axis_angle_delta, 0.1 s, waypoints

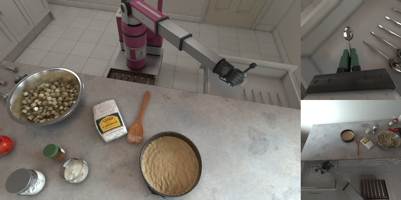R 526 804 108, -58 46 -67, 63 78 -1, 6. Camera 1256 385 857, -54 -8 -84, -19 98 2

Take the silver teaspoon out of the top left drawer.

position: 0.5 -0.7 7.9; rotation: 0.49 -0.87 0.09 0.3; gripper: 0.0
